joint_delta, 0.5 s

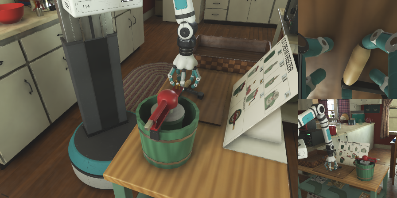R joints -37 58 108 0 14 44, 426 274 36, 0 0 -100, 99 -13 0, 75, tips 0 -45 146, 45 -15 146, 26 36 146, -28 38 147, -41 -13 146. Torso joints 799. Camera 1132 -288 572, -73 38 -57, 49 87 -4

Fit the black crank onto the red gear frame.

R484374538515613581497t500500500i496502499m500500500r503497499l500500500
